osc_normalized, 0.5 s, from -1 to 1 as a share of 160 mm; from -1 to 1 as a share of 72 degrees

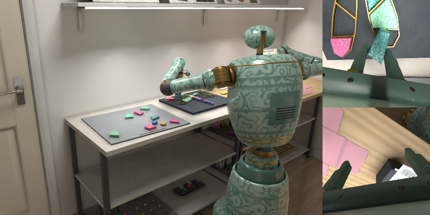R 399 -401 152, 0 0 -100, -87 49 0, 110. L 528 314 81, -1 -1 -100, -100 -8 1, 34. Base. Camera -1231 1031 638, 90 -30 -32, -32 -95 0

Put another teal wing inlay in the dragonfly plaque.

[0.000, 0.000, 0.000, 0.000, 0.000, 0.000, -1.00, 0.429, -0.346, -0.043, 0.003, 0.004, 0.048, 0.45, 0.000, 0.000, 0.000]
